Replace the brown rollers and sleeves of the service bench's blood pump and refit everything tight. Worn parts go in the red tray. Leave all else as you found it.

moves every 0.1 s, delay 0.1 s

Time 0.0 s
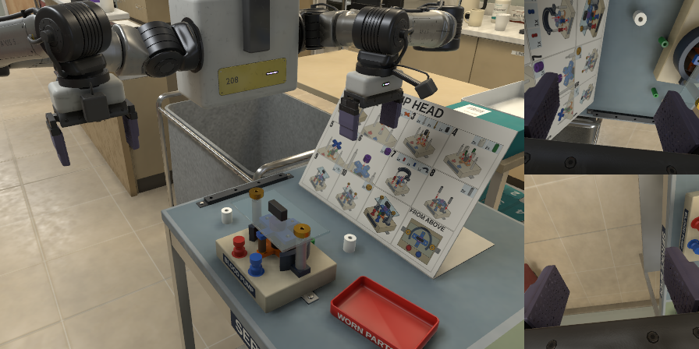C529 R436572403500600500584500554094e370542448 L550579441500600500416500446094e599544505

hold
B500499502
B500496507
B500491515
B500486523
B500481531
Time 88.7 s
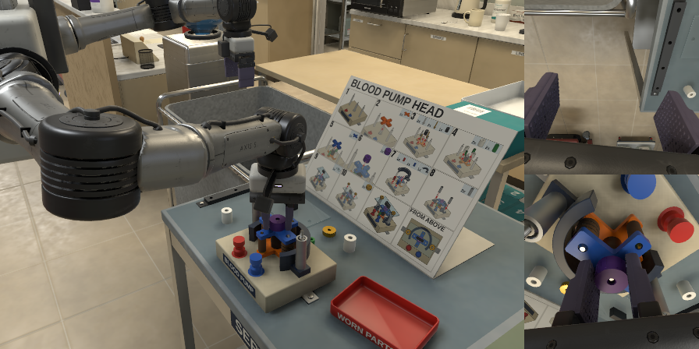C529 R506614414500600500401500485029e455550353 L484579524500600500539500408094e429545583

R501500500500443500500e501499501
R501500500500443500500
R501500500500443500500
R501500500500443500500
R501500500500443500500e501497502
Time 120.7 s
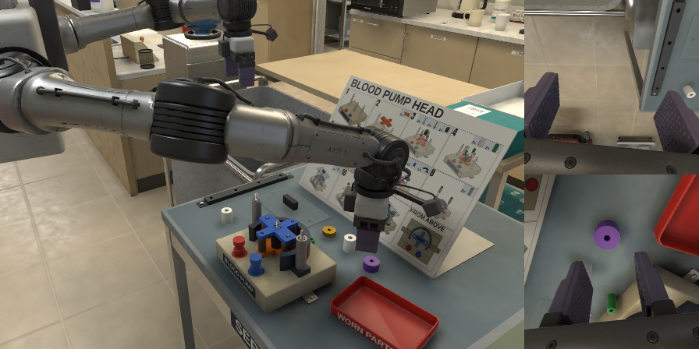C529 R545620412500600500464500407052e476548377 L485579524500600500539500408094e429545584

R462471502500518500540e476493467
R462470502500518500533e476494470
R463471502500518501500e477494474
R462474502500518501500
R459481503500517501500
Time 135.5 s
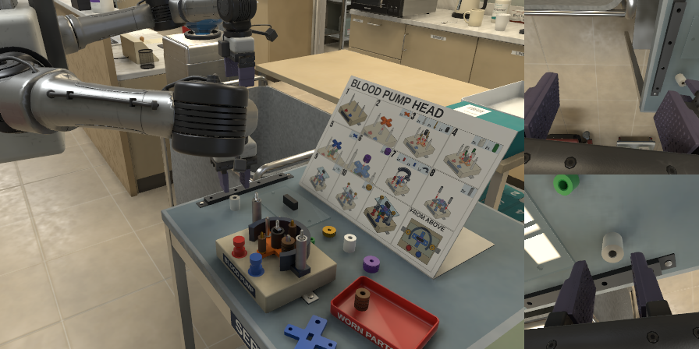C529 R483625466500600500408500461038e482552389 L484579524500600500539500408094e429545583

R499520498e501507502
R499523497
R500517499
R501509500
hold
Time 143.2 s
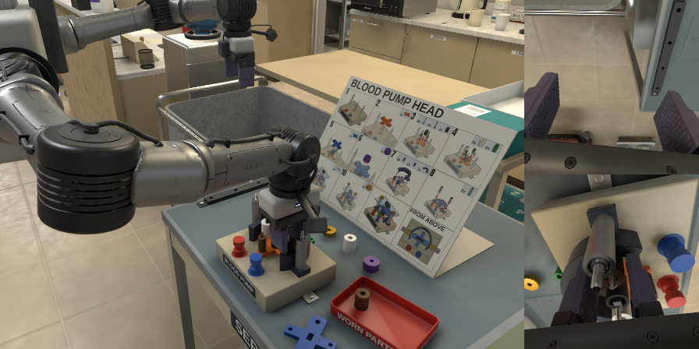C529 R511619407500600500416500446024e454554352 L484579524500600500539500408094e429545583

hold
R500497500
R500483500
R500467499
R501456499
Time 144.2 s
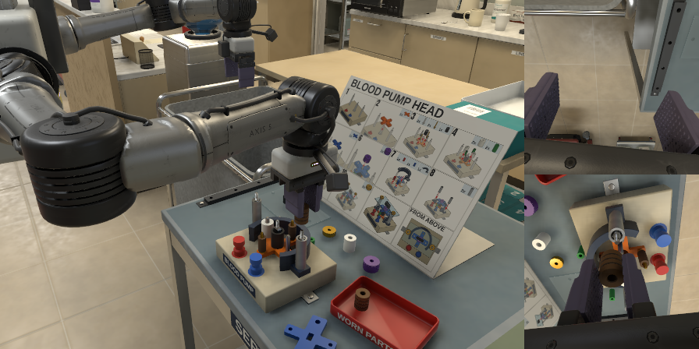C529 R520599399499600500416500446023e454550352 L484579524500600500539500408094e429545583

R540523469
R539527469
R539529469
R540529469
R540529469
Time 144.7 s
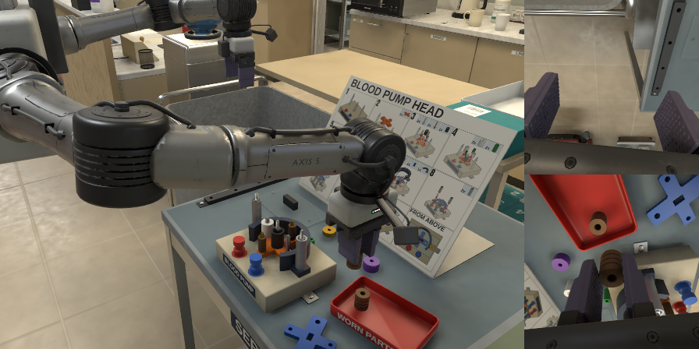C529 R543614382499600501416500446023e464552361 L484579524500600500539500408094e429545583

R538530470
R533533474
R526534480
R514531489
R505525496
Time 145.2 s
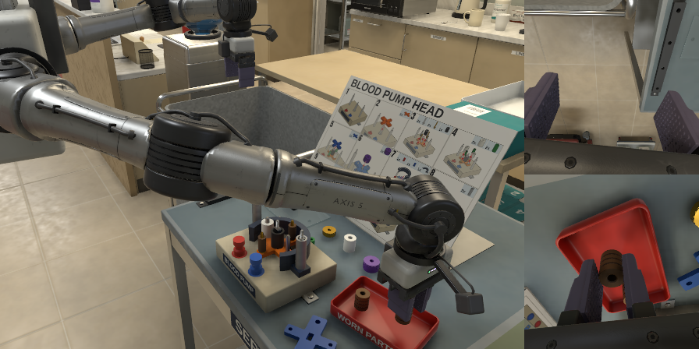C529 R556629372500600500416500446023e477563379 L485579524500600500539500408094e429545583

R501515498
hold
hold
R500500501
hold
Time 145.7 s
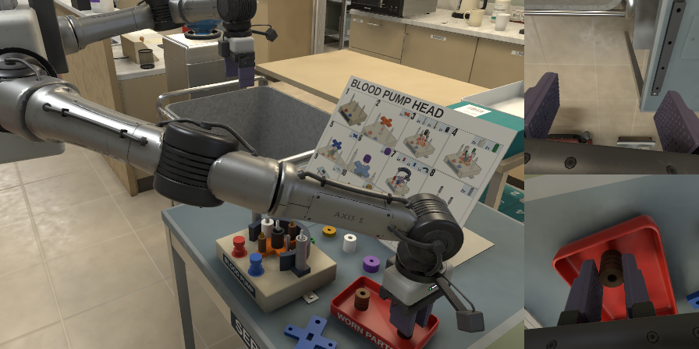C529 R556632371500600500416500446023e478565380 L484579524500600500539500408094e429545583

hold
hold
hold
R500500500500500500510
hold
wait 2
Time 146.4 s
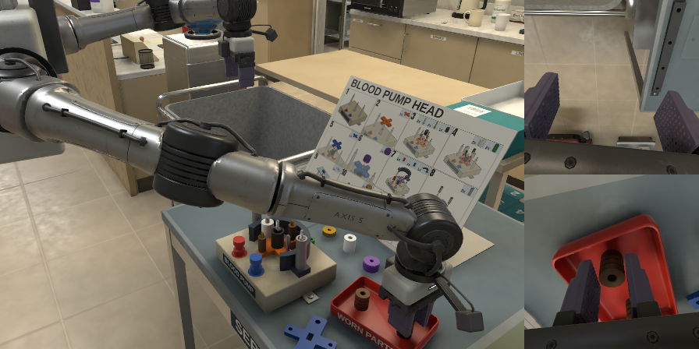C529 R556632371500600500416500446033e478565380 L484579524500600500539500408094e429545583

hold
hold
R500493500
R500481501
R499476508500500500505e496481491
R496482519
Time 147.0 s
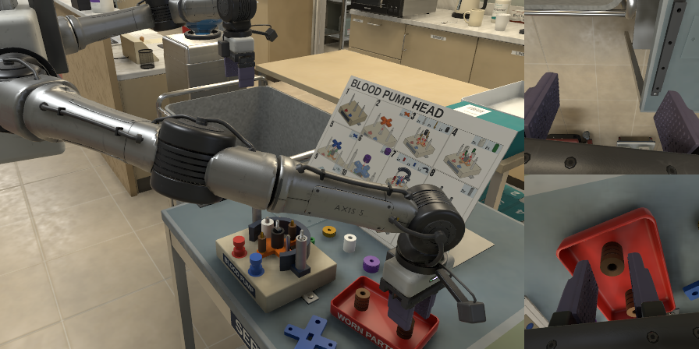C529 R556626373500600500416500446033e477561378 L484579524500600500539500408094e429545583

R492490532
R490497542
R489500548
R490500550e500493502
R490500549e503493505
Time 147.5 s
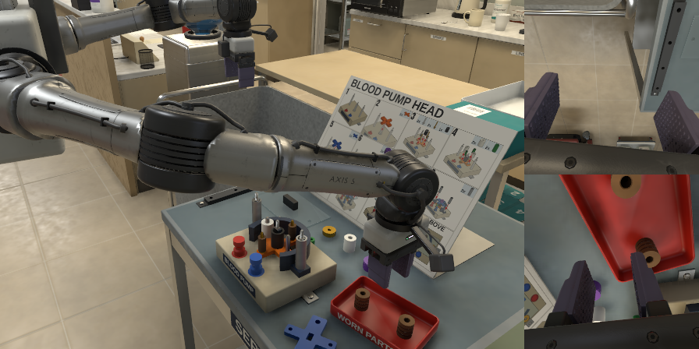C529 R551623394500600500416500446038e475555374 L484579524500600500539500408094e429545583

R489500549e505493508
R489501549e506496510
R489500550e508496513
R491501546e508498514
R492503540e507497514
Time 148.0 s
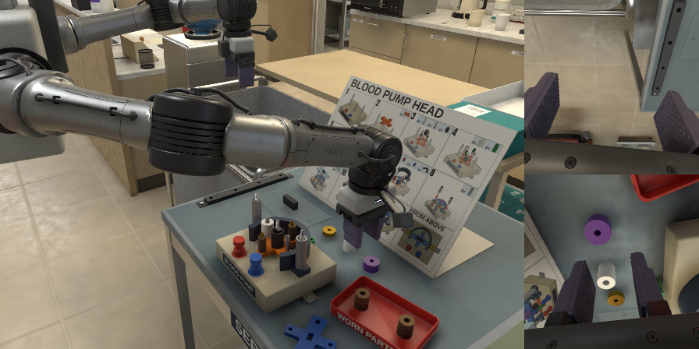C529 R545624422500600500416500446038e478553380 L485579524500600500539500408094e429544583

R494504526e506499511
R497501512e503501505
hold
hold
hold
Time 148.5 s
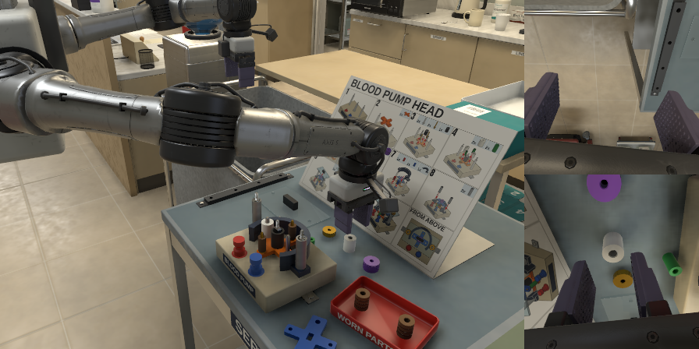C529 R544624427500600500416500446038e480553383 L484579524500600500539500408094e429545583

hold
hold
R500500499
hold
hold
hold
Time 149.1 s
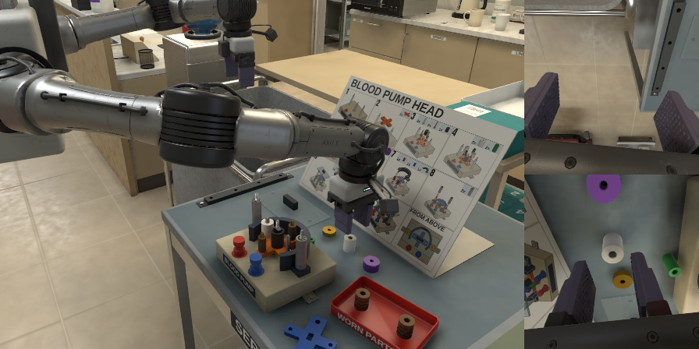C529 R544624427500600500416500446038e480553383 L484579524500600500539500408094e429545583

R499511500
R499521499
R499522499
R500516500
R501509500
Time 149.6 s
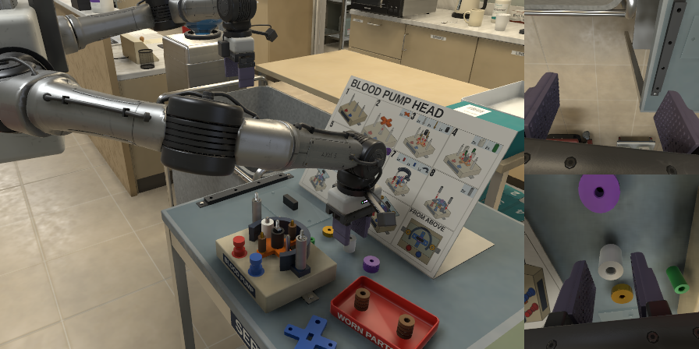C529 R544633427500600500416500446038e480557384 L484579524500600500539500408094e429545583

hold
hold
hold
R500500500500500500462
hold
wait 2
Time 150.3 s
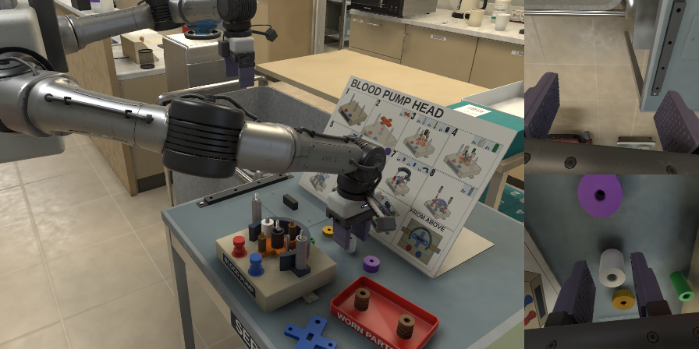C529 R544633427500600500416500446029e480557384 L484579524500600500539500408094e429545583

hold
hold
hold
hold
R499491499
R498476499
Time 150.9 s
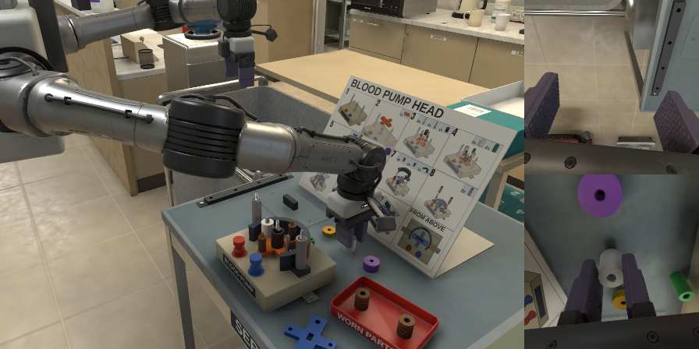C529 R543632426500600500416500446023e480557384 L484579524500600500539500408094e429545583

R490465494e491480484
R477464486
R465468479
R459471475
R456470475
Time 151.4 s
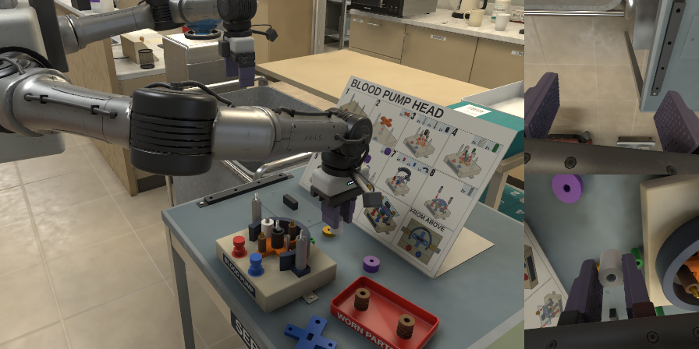C529 R530615419501600500416500446023e469549367 L484579524500600500539500408094e429545584

R456470475
R460475476
R465483479
R476490486
R489496494
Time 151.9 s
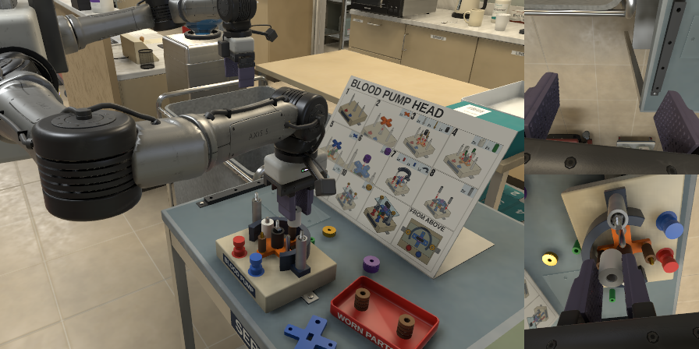C529 R511603407500600500416500446023e453551351 L484579524500600500539500408094e429545584

R498499499
hold
hold
R500510499
R501518499
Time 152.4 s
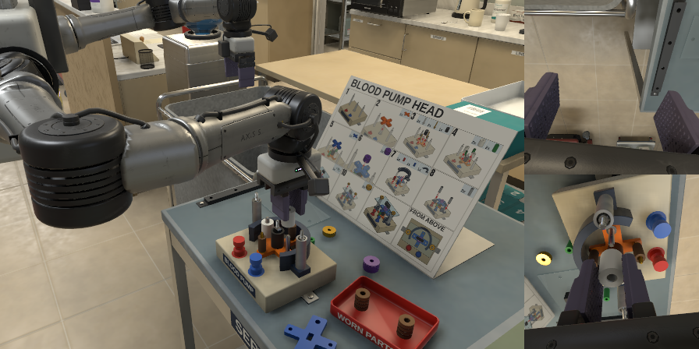C529 R511605407500600500416500446023e452551350 L484579524500600500539500408094e429545583

R501519500
R500516500
R500518500
R500522500e503501503
R500521500e504501503
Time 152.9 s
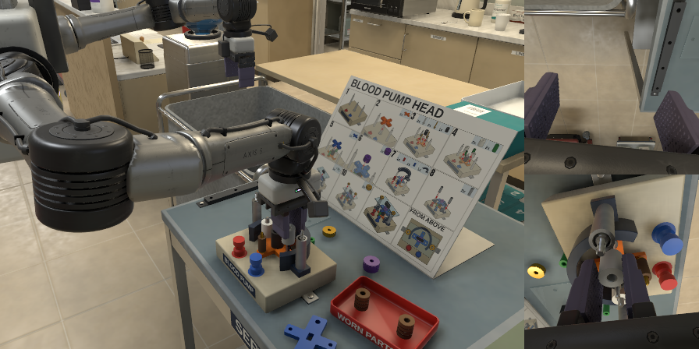C529 R511616407500600500416500446023e453553351 L484579524500600500539500408094e429545583

R500516500e503499503
R500509500e502501501
R500503500e500502500
hold
hold
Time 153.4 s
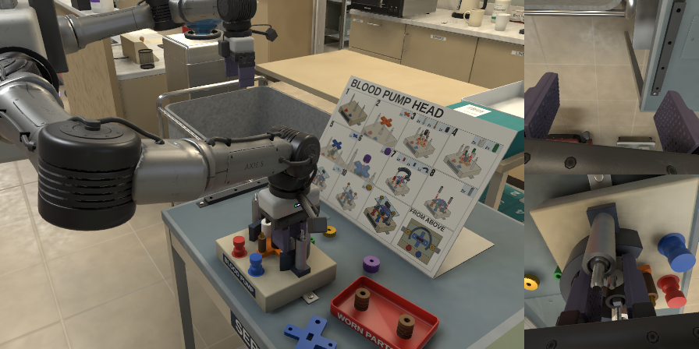C529 R511620407500600500416500446023e454553352 L484579524500600500539500408094e429545583

R500500500500500500510
hold
hold
hold
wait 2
R500497500
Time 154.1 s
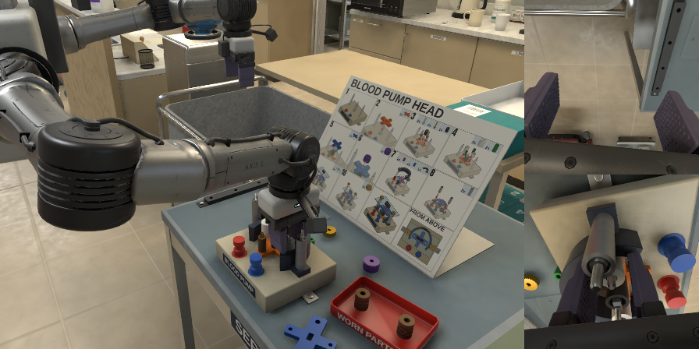C529 R511620407500600500416500446033e454553352 L484579524500600500539500408094e429545583

R500487500
R500477500500501500500
R499479501500506500500
R498488501500512500491
R498493501500516500500
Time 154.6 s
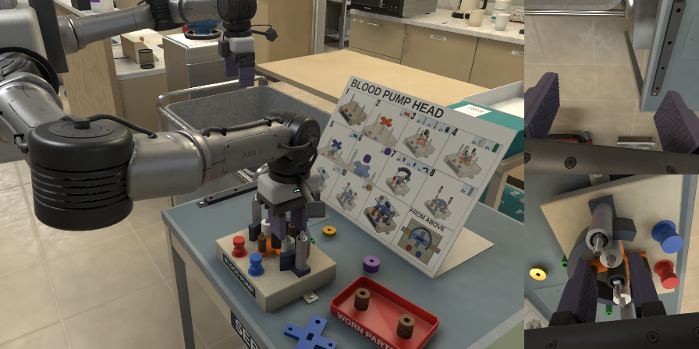C529 R511611407500600500410500456033e453552351 L484579524500600500539500408094e429545583

R498495500500518500500
R497496500500519500500
R496498501500519500500
R495498502500518500500
R495498501500518500500
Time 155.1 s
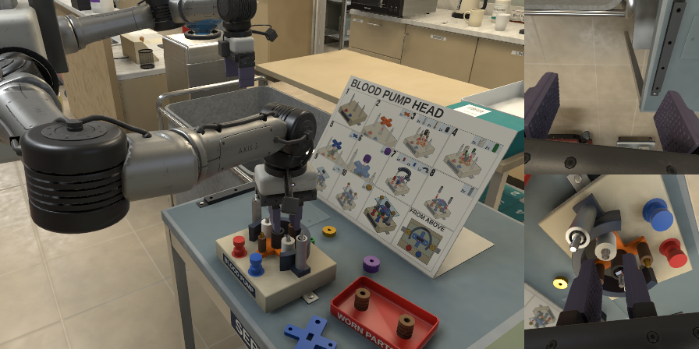C529 R509610408500600500401500486024e452552350 L484579524500600500539500408094e429545583

R494499501500518500500
R494500501500518500500
R493500502500518500500
R494500501500519500500
R494501501500519500500
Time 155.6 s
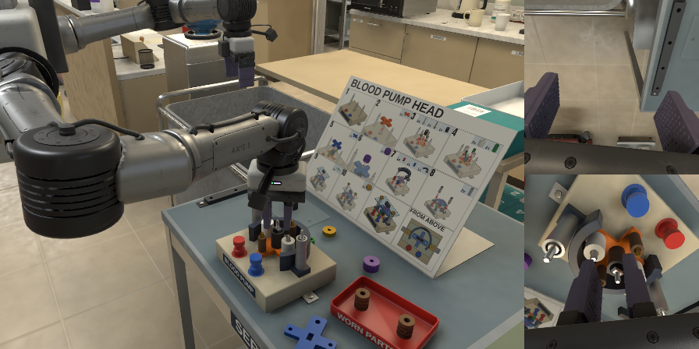C529 R506610408500600500402500520024e450553349 L484579524500600500539500408094e429545583

R494501501500518500500e497498499
R494501502500518500500e497496499
R494501502501518500500e498499499
R494502502500518501500
R494503501500519501500
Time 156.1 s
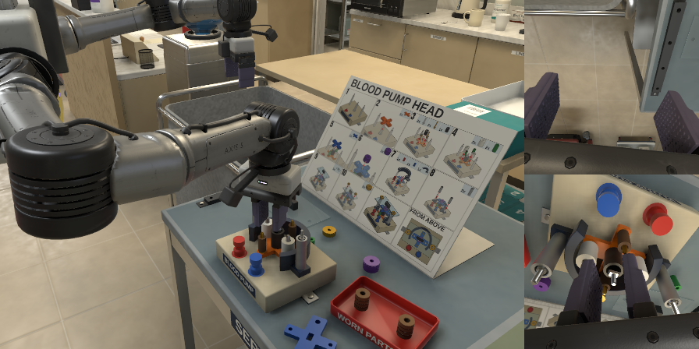C529 R502610409500600500414500551024e449553348 L484579524500600500539500408094e429545583

R495503501500518500500
R495503501500518500500
R496504501500518500500
R497505501500518500500
R497507500500516500500
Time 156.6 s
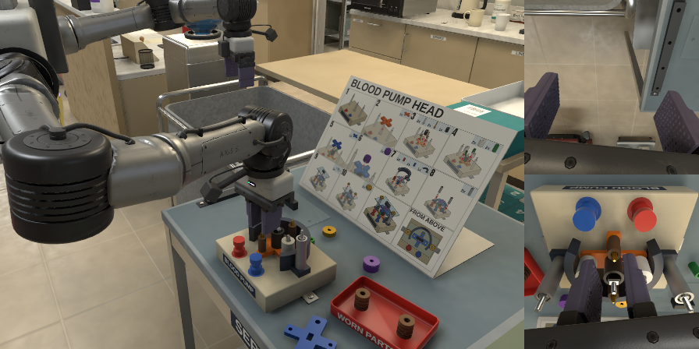C529 R500613409500600500438500579024e448554348 L484579524500600500539500408094e429545583

R498509500500513500500
R498515500500508500500
R499519501
R500514501
R500505500
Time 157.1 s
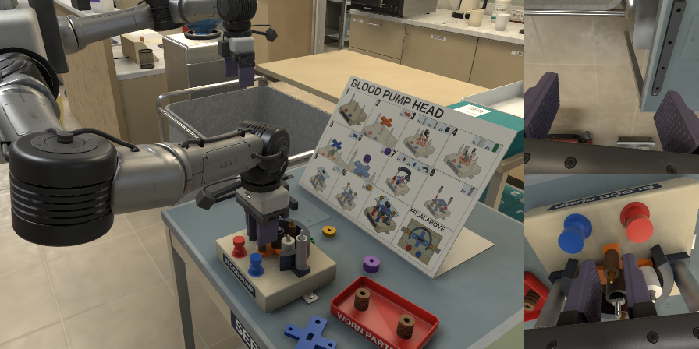C529 R499620410500600500446500584024e449555348 L484579524500600500539500408094e429545583

hold
hold
R500500500500500500476
hold
hold
hold
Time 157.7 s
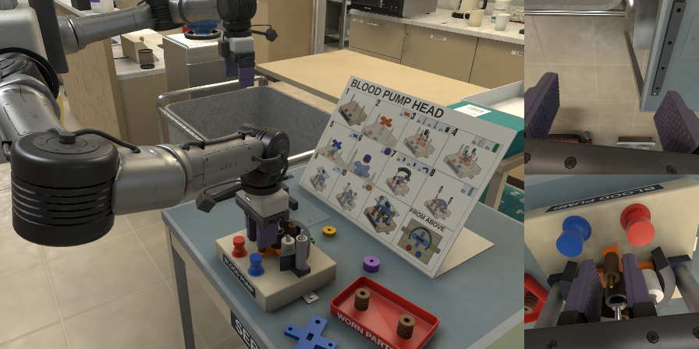C529 R499620409500600500446500584017e449555348 L484579524500600500539500408094e429545583

hold
hold
R500497500
R500485500
R500470500
